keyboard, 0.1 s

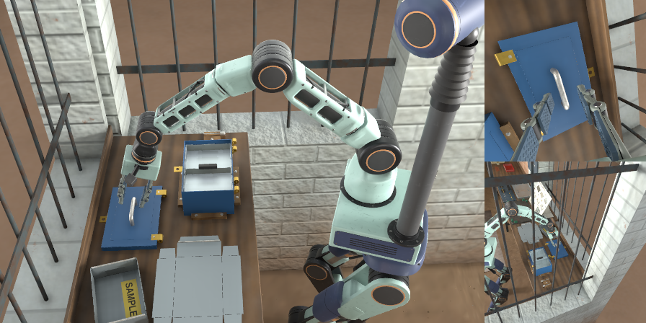R -319 1097 1066, -30 95 7, -95 -30 -3, 45. Base. Camera 1186, 0 67 74, 100 1 0

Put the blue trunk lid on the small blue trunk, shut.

> a1 f8
